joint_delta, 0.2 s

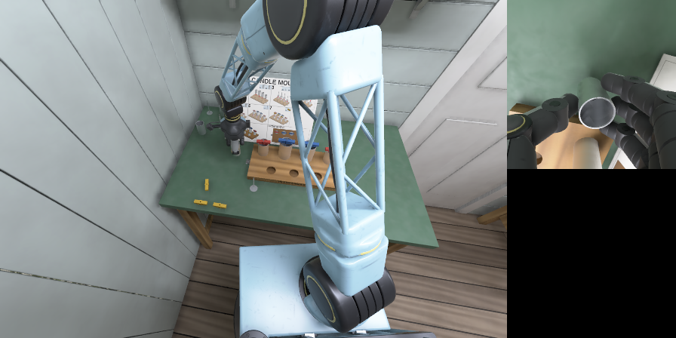R joints -22 28 3 113 -5 34 27, 628 251 60, 9 1 -100, 100 4 9, 34, tips 0 -26 175, 30 19 176, 0 31 179, -30 21 176. Torso joints 450. Base. Camera 13 200 745, 58 -3 -82, -5 -100 0

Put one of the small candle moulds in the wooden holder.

R513443508577498486472485t500509497i500499500m500486497r500498500 B500500500
